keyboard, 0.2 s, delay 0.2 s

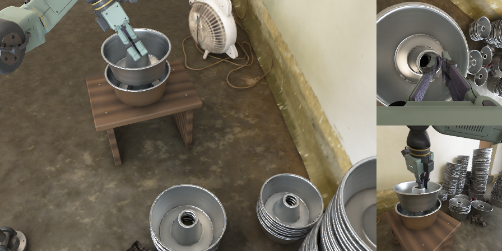R -146 570 823, 48 87 -15, 40 -37 -84, 10. Camera 960, 0 73 68, 100 0 0

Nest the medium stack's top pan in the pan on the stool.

> a1 f22 w1 x10
